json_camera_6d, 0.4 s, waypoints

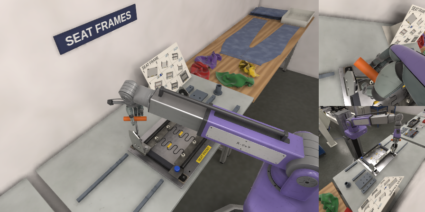R -126 67 1027, 6 89 46, -4 -46 89, 36, tips 15 22 122, 21 73 123, 4 73 123, -12 73 119, -28 75 108. Base. Camera 999, -4 -73 -68
{"arm": {"position": [-0.126, 0.067, 1.027], "rotation": [-0.997, 0.073, -0.009, -0.041, -0.459, 0.888], "gripper": 0.036, "thumb": [0.015, 0.022, 0.122], "index": [0.021, 0.073, 0.123], "middle": [0.004, 0.073, 0.123], "ring": [-0.012, 0.073, 0.119], "little": [-0.028, 0.075, 0.108]}, "base": [0.000, 0.000, 0.000]}

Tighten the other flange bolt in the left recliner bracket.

{"arm": {"position": [-0.126, 0.066, 1.026], "rotation": [-0.997, 0.072, -0.009, -0.041, -0.459, 0.887], "gripper": 0.027, "thumb": [0.015, 0.026, 0.122], "index": [0.021, 0.066, 0.123], "middle": [0.004, 0.069, 0.123], "ring": [-0.012, 0.069, 0.119], "little": [-0.028, 0.070, 0.108]}, "base": [0.000, 0.000, 0.000]}
